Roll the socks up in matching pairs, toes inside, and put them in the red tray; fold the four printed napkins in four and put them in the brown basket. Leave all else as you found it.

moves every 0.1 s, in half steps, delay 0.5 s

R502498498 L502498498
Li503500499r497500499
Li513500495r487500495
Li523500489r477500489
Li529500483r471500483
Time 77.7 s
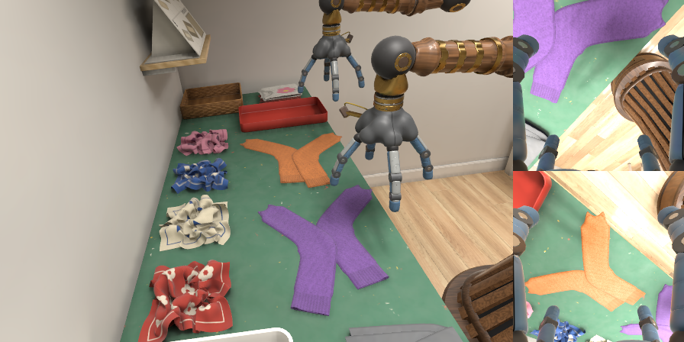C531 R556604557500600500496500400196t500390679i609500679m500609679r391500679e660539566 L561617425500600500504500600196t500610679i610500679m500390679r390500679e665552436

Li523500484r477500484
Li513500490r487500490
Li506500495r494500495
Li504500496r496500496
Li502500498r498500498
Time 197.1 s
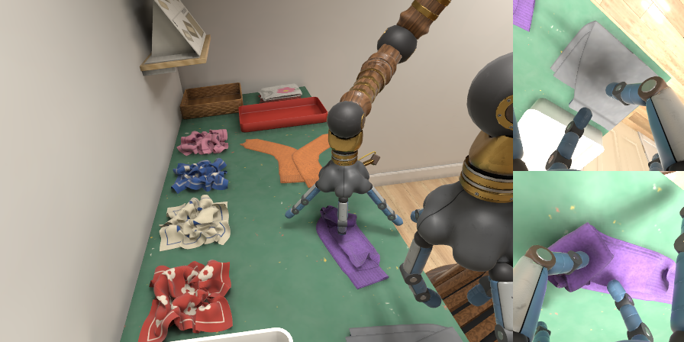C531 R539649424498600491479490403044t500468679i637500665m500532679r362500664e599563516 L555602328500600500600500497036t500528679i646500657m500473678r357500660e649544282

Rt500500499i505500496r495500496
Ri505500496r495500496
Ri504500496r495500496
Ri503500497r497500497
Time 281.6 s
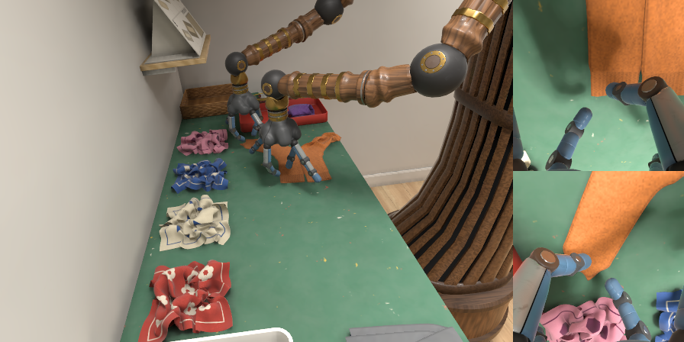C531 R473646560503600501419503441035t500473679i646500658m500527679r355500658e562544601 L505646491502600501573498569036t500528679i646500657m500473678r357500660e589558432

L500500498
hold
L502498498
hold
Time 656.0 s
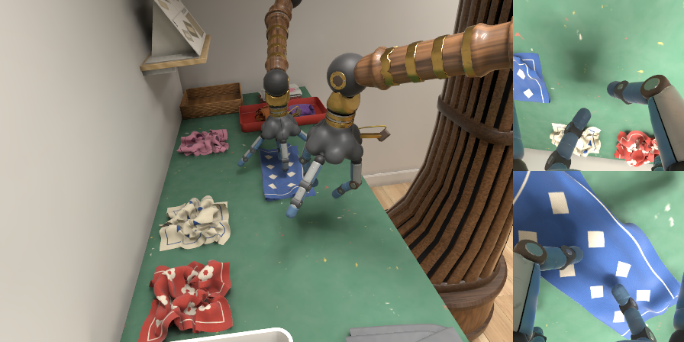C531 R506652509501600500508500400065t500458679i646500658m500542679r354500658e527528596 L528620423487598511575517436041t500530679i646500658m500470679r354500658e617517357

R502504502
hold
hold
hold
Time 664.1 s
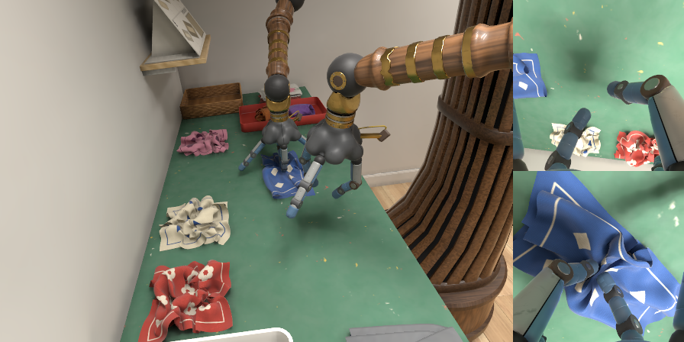C531 R506654508501600500508500400004t500487681i646500658m500511679r354500658e527529595 L528620423487598511575517436041t500530679i646500658m500470679r354500658e617517357

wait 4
Rt500520488m500491495
Rt500520486m500489494
Rt500518488
Rt500516488m500489494
Rt500515488
hold
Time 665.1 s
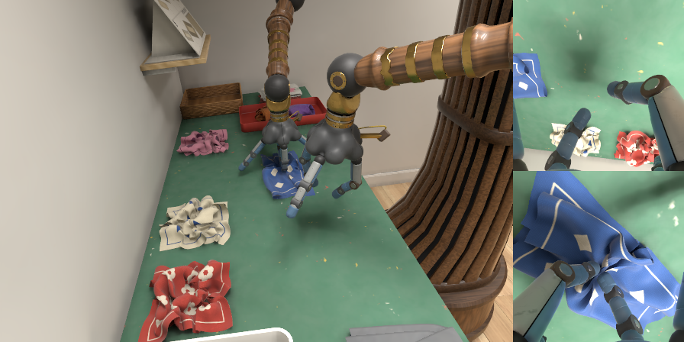C531 R506654508501600500508500400002t500489680i646500658m500511680r354500658e527529595 L528620423487598511575517436041t500530679i646500658m500470679r354500658e617517357

Rm500488494
hold
hold
hold
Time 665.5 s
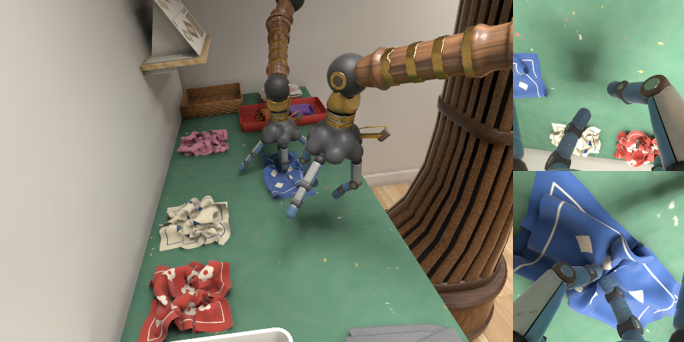C531 R506654508501600500508500400000t500494677i646500658m500514681r354500658e527529595 L528620423487598511575517436041t500530679i646500658m500470679r354500658e617517357

R502490502
R502482504e496488498
R500480504t500514490m501488494e494484496
R500480502m501488494
R502478502m500488494
R502478502m500488494
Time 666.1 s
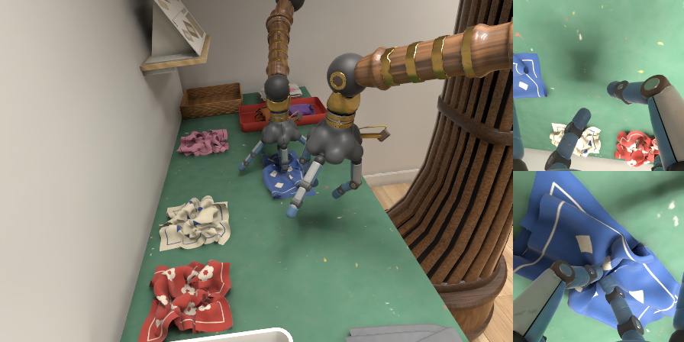C531 R506654508501600500508500400000t500496675i646500658m499514681r354500658e527529595 L528620423487598511575517436041t500530679i646500658m500470679r354500658e617517357

R502480502t500509493m500488494
R502480502m500488494
R502480502
R502480502
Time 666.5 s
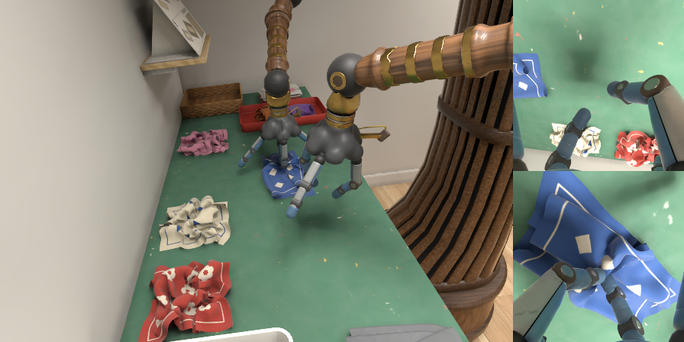C531 R506650508500600500508500400000t500501671i646500658m500517682r354500658e526526596 L528620423487598511575517436041t500530679i646500658m500470679r354500658e617517357

R502480504
R500478504
R500478502
R502480502
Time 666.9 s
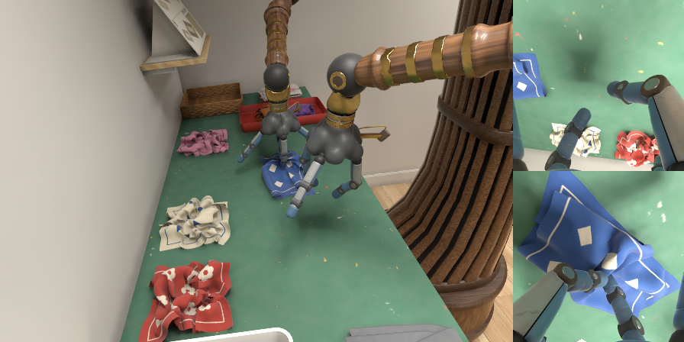C531 R506645508500600500508500400000t500504669i646500658m500517682r354500658e526523597 L528620423487598511575517436041t500530679i646500658m500470679r354500658e617517357

R502488502
Rt500506495
hold
hold
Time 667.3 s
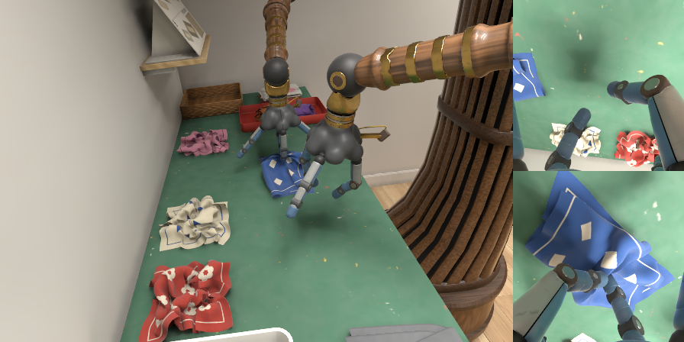C531 R506641509500600500508500400000t500504669i646500658m500517682r354500658e525521599 L528620423487598511575517436041t500530679i646500658m500470679r354500658e617517357

hold
hold
hold
R502498504
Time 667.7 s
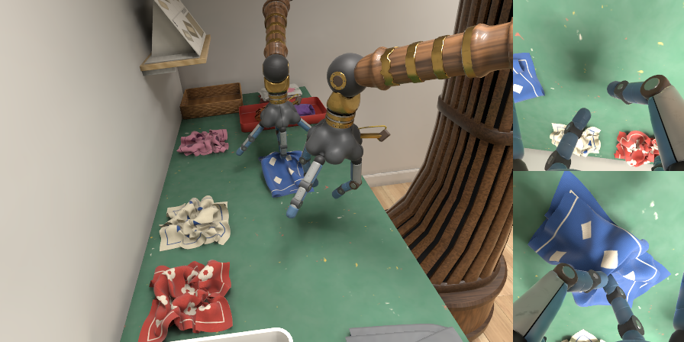C531 R506640509500600500508500400000t500504669i646500658m500517682r354500658e525520599 L528620423487598511575517436041t500530679i646500658m500470679r354500658e617517357

hold
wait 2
Rt500490507i499500501m500482491r501500501
Rt500496503i495500504m500471483r505500504
R502496502t500503498i491500507m500463475r509500507
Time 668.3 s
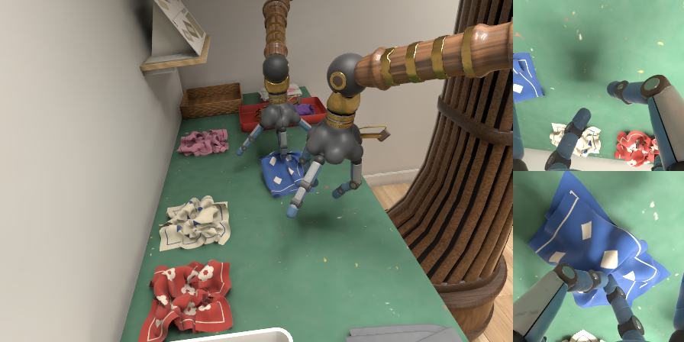C531 R506640509501600500508500400000t500504669i646500658m500517682r354500658e525520599 L528620423487598511575517436041t500530679i646500658m500470679r354500658e617517357

Rt500508494i492500506r508500507
R502496502t500508495i492500506r508500506
R502496502i492500506r508500506
Ri492500505r508500506e498494492
Ri492500505r508500505
Ri492500505
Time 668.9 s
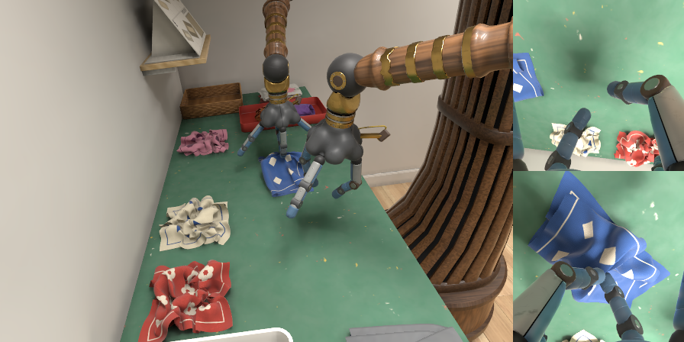C531 R506639509500600500508500400000t500499672i639500663m500513681r361500663e525520599 L528620423487598511575517436041t500530679i646500658m500470679r354500658e617517357

Ri492500505r502500501
R502496502i492500504r504500502
R502488502i495500502r505500502
R502478502i497500501
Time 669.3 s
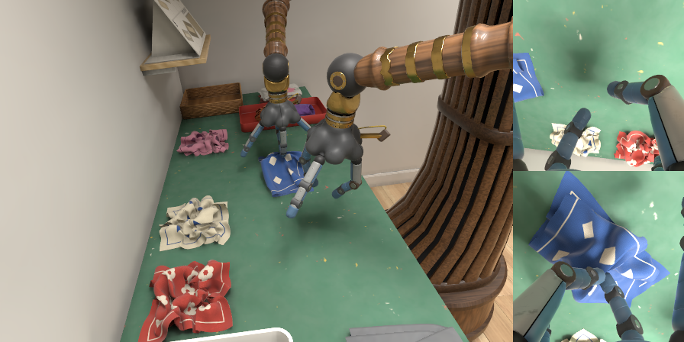C531 R506639509500600500508500400000t500499672i630500670m500513681r369500670e524519599 L528620423487598511575517436041t500530679i646500658m500470679r354500658e617517357

R502474502i496500501r504500502
R500476502r505500502
R500476502i498500501r505500502
R502476502
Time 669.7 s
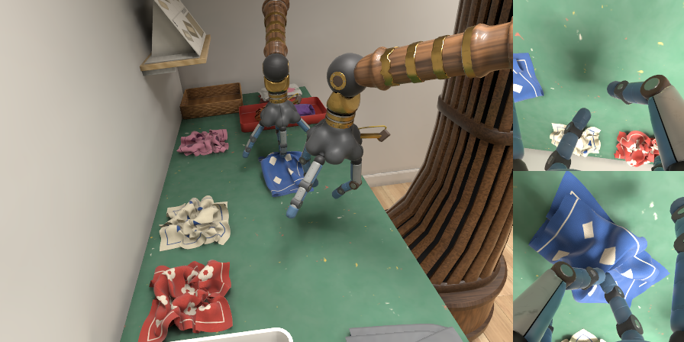C531 R506639509501600500508500400000t500499672i620500675m500513681r375500673e524519599 L528620423487598511575517436041t500530679i646500658m500470679r354500658e617517357

R502474502
R502474502
R502476502
R502478502e496482494
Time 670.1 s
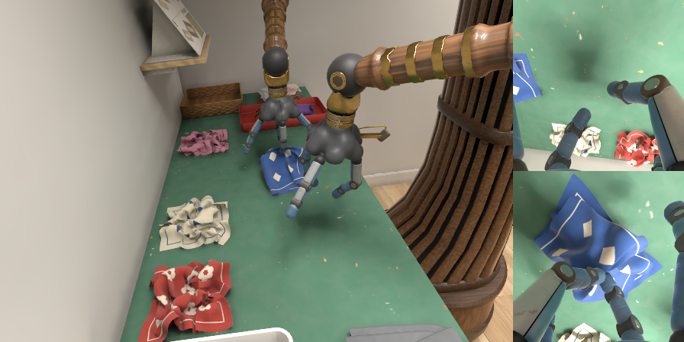C531 R506634509500600500508500400000t500499672i615500677m500513681r382500676e524516601 L528620423487598511575517436041t500530679i646500658m500470679r354500658e617517357

R502484502e498490496
Re500502496
hold
hold
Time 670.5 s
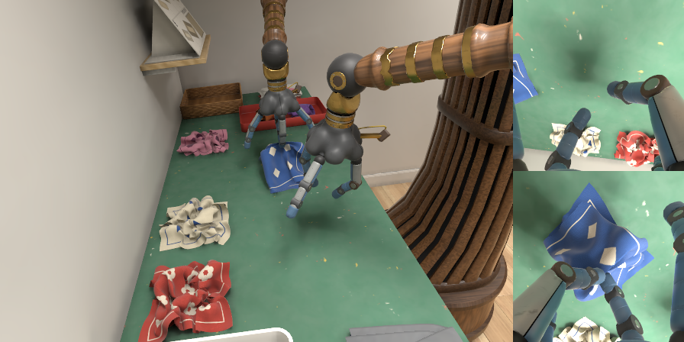C531 R506628509500600500508500400000t500499672i616500677m500513681r384500677e524513602 L528620423487598511575517436041t500530679i646500658m500470679r354500658e617517357

hold
hold
hold
R502488502
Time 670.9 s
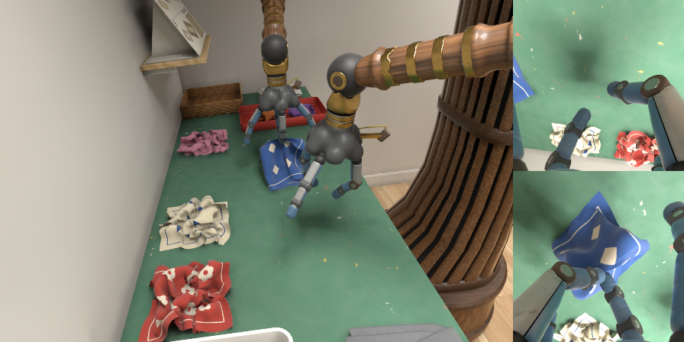C531 R506626509501600500508500400000t500499672i616500677m500513681r384500677e523511602 L528620423487598511575517436041t500530679i646500658m500470679r354500658e617517357

R502478502
R502474502
R502474502
R502474502
R502476504e496480496
R500476504e496480496
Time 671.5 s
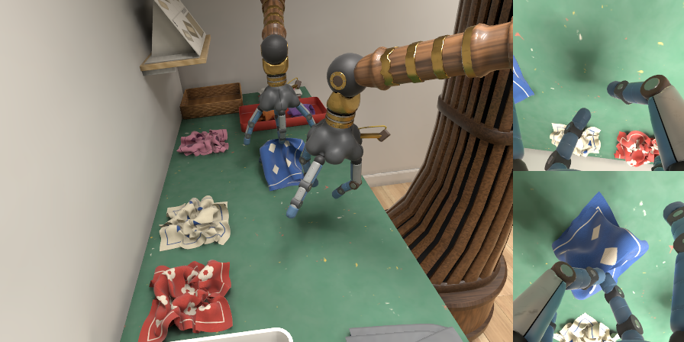C531 R506624509501600500508500400000t500499672i616500677m500513681r384500677e523510603 L528620423487598511575517436041t500530679i646500658m500470679r354500658e617517357

R500474502e498486498
R502474502e500494502
R502474502e500494502
R502474502e498486498
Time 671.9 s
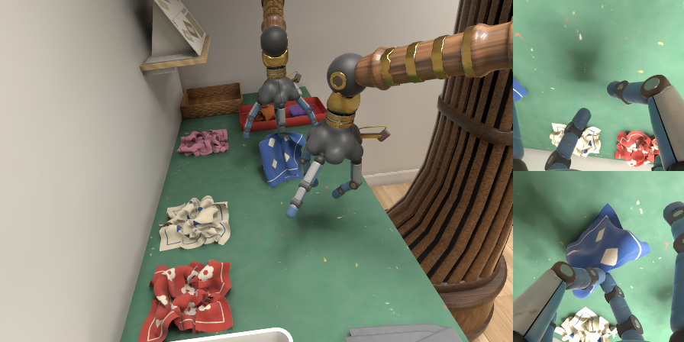C531 R506619509500600500508500400000t500499672i616500677m500513681r384500677e523506603 L528620423487598511575517436041t500530679i646500658m500470679r354500658e617517357

R502474502e498486498
R502474502
R502476502
R502486502
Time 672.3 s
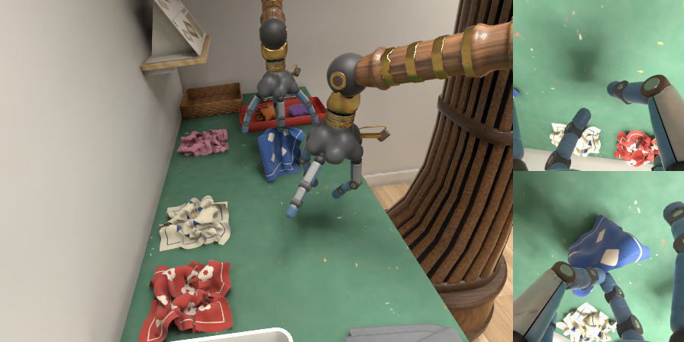C531 R506614509500600500508500400000t500499672i616500677m500513681r384500677e523504604 L528620423487598511575517436041t500530679i646500658m500470679r354500658e617517357

R502494502
hold
hold
hold
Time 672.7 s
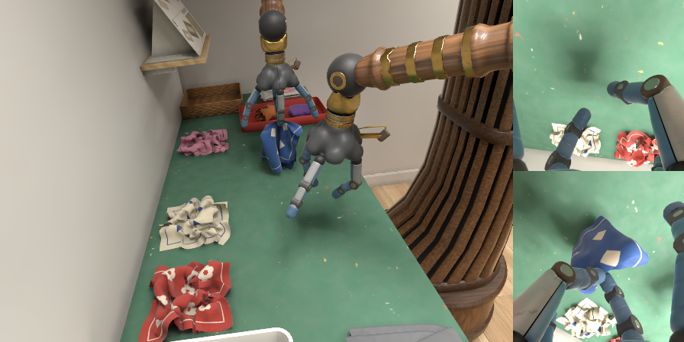C531 R506608509500600500508500400000t500499672i616500677m500513681r384500677e522500605 L528620423487598511575517436041t500530679i646500658m500470679r354500658e617517357

hold
hold
hold
hold
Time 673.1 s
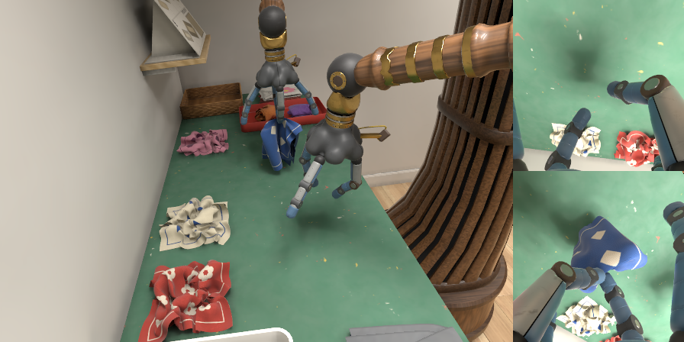C531 R506607509500600500508500400000t500499672i616500677m500513681r384500677e522500605 L528620423487598511575517436041t500530679i646500658m500470679r354500658e617517357

hold
hold
hold
hold
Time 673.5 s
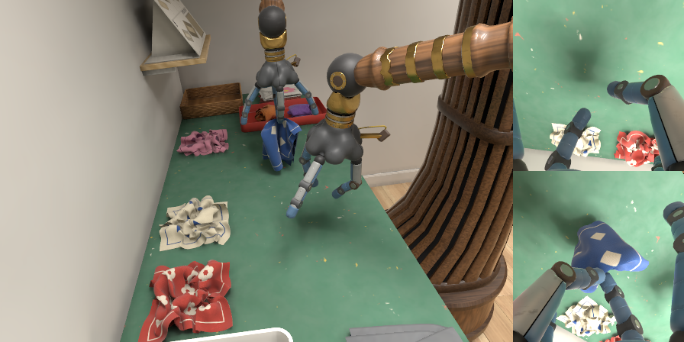C531 R506607509501600500508500400000t500499672i616500677m500513681r384500677e522500605 L528620423487598511575517436041t500530679i646500658m500470679r354500658e617517357

L498500506500514504500
L495502508502528508500
L493502508502532508500
L493502508502532508500
L493502510502532508500e490494501
L493504510503532510500e490492501
L493504510505530510500
L493502508504530508500
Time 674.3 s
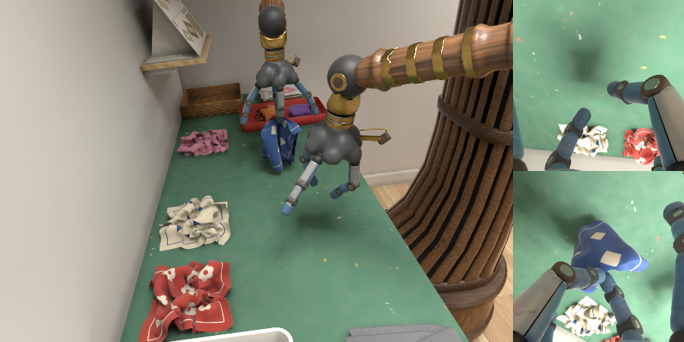C531 R506607509501600500508500400000t500499672i616500677m500513681r384500677e522500605 L527620424485598514565521426041t500530679i646500658m500470679r354500658e617516356

L493502508502532508500
L491502509502532508500
L493502508502532508500
L493502508503532510500
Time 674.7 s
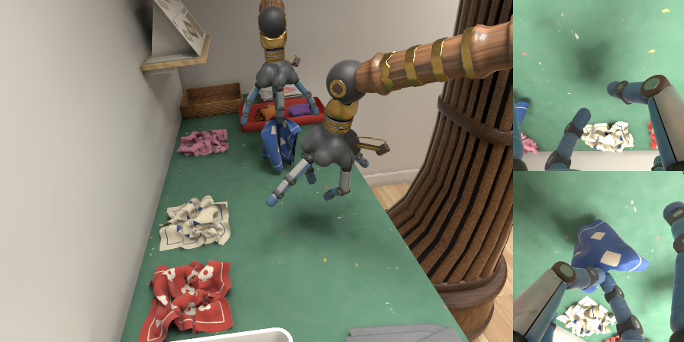C531 R506607509501600500508500400000t500499672i616500677m500513681r384500677e522500605 L525622426483596520543526413041t500530679i646500658m500470679r354500658e616515356

L493502510503530510500
L493502510504530508500
L493502508502532508500e482504505
L493502508502532508500e482504505
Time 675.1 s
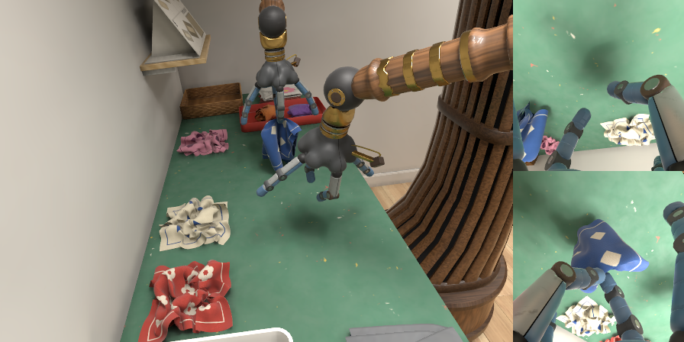C531 R506607509501600500508500400000t500499672i616500677m500513681r384500677e522500605 L522622428484595527519530406041t500530679i646500658m500470679r354500658e614514357

L491504509502532508500e482510507
L491502511503532510500e484512507
L493502510503530510500e486514507
L493502508502528508500e485518509
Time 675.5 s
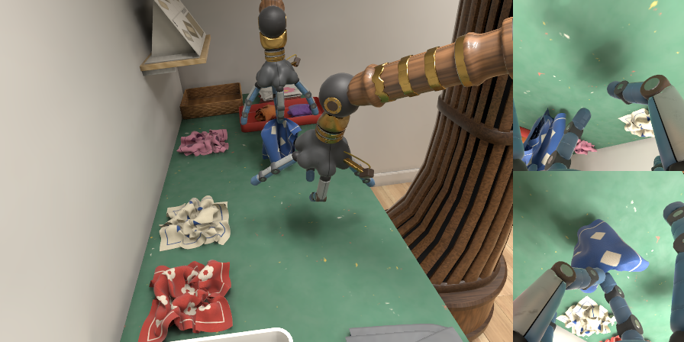C531 R506607509500600500508500400000t500499672i616500677m500513681r384500677e522500605 L520623430485593533494533406041t500530679i646500658m500470679r354500658e612515357

L496500506502518504500e486512507
hold
L502498502
hold
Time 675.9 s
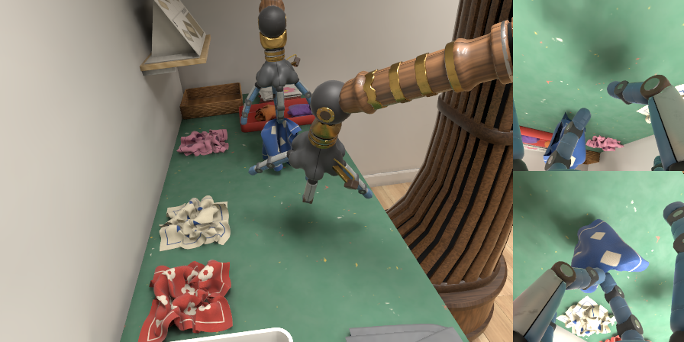C531 R506607509501600500508500400000t500499672i616500677m500513681r384500677e522500605 L518624432488591538468533411041t500530679i646500658m500470679r354500658e610516358

hold
R503506510498500500500
R501514516494500500500
R501518520494500500500
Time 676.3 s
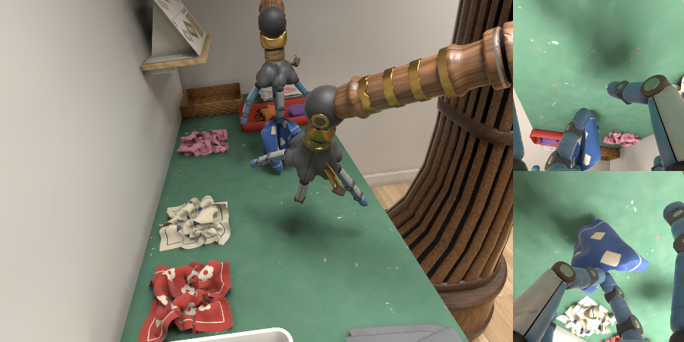C531 R506607509501600500508500400000t500499672i616500677m500513681r384500677e522500605 L517625433490591541458533416041t500530679i646500658m500470679r354500658e609517359

R499518522494500500500
R501518520492500500500
R501516520492500500500
R500516526492500498500
R498516534492500498500e512510535
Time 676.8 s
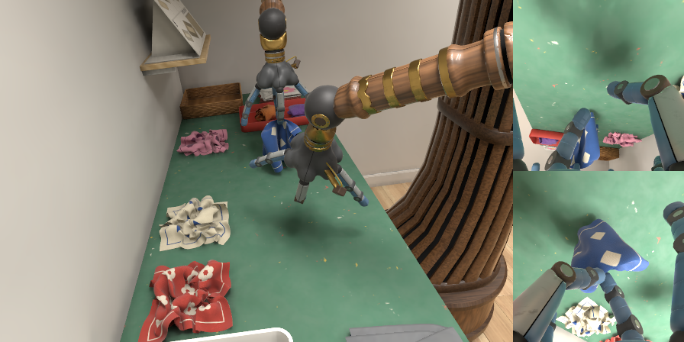C531 R506610511500600498508498400000t500499672i616500677m500513681r384500677e523502609 L517625432490591541458533415041t500530679i646500658m500470679r354500658e609517359

R498516538492500498500
R498514538490500501500
R500516538490500501500
R500516536490500499500
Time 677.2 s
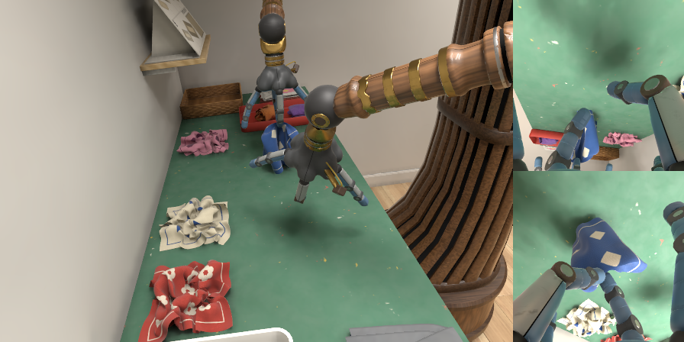C531 R505614515501600492508492401000t500499672i616500677m500513681r384500677e526506617 L517625432490591541458533415041t500530679i646500658m500470679r354500658e609517359

R498516536490500499500
R498516536492500498500
R498518534492500500500
R498522530490502501500e522520533
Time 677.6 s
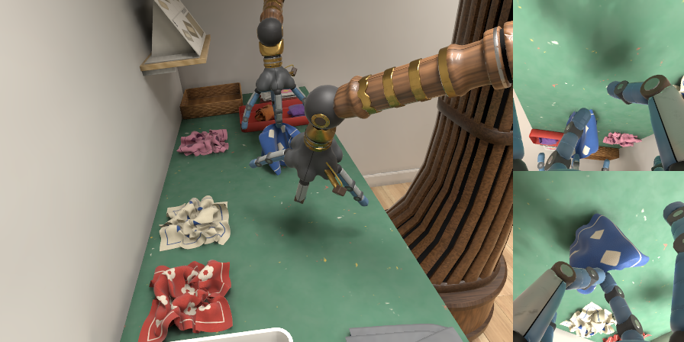C531 R505618523501599485508485401000t500499672i616500677m500513681r384500677e530508627 L517625433490591541458533415041t500530679i646500658m500470679r354500658e609517359

R500524530490502499500e522520531
R500522530490500499500
R500522530490500501500
R500524528492500500500
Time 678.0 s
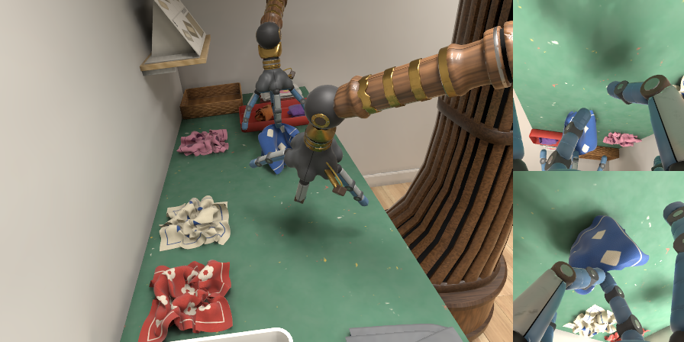C531 R504622530502598479508479403000t500499672i616500677m500513681r384500677e535513636 L517625433490591541458533415041t500530679i646500658m500470679r354500658e609518359

R500524528492500498500
R500522530490500499500
R500524530490500501500
R500524530490500501500
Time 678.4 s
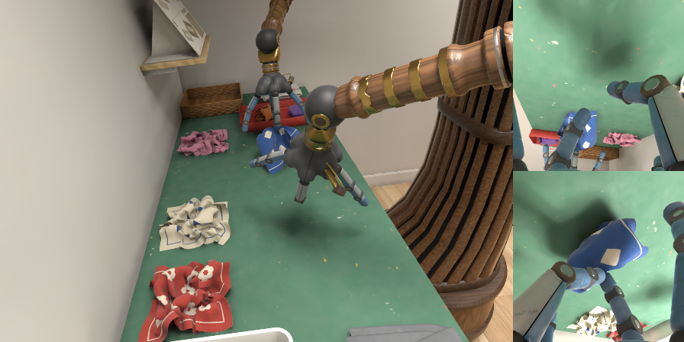C531 R504627536502596471508471405000t500499672i616500677m500513681r384500677e541517644 L517625433490591541458533415041t500530679i646500658m500470679r354500658e609518359

R500522528490500499500
R500522528492500498500e521520515
R500524528492500500500e519518513
R500524526492502500500e523524513
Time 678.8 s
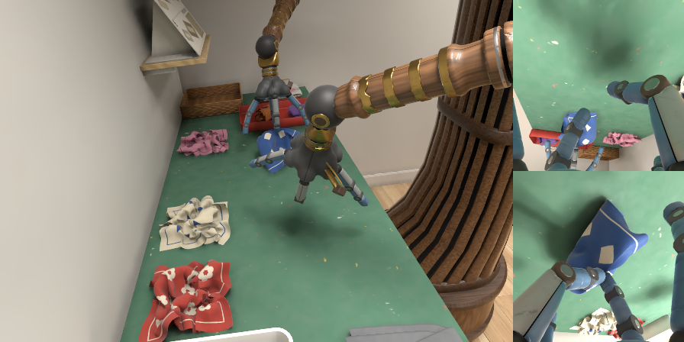C531 R503633542503594465508465407000t500499672i616500677m500513681r384500677e547523650 L517625433490591541458533415041t500530679i646500658m500470679r354500658e609518359

R499524524492502498500
R499524524492500500500
R499524524494500500500
R499524524494500500500
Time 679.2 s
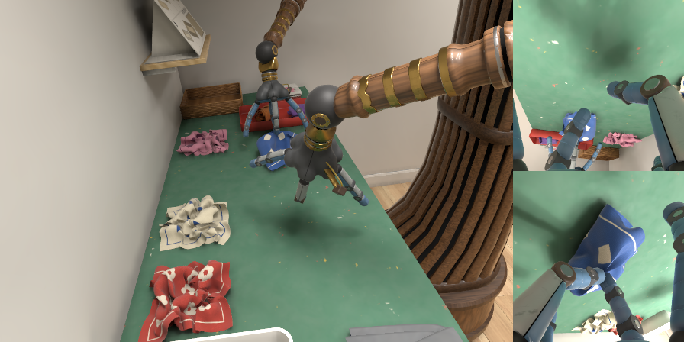C531 R503638547503591459508459409000t500499672i616500677m500513681r384500677e553527654 L517625433490591541458533415041t500530679i646500658m500470679r354500658e609518359

R500524526492500498500
R501524524492500498500
R500522526494500500500
R501522522494500500500
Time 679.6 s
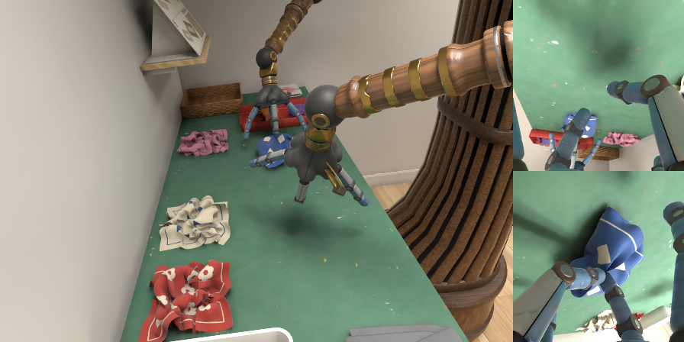C531 R502644552504589454507454412000t500499672i616500677m500513681r384500677e559533657 L517625433490591541458533415041t500530679i646500658m500470679r354500658e609518359

R501514514
hold
hold
hold
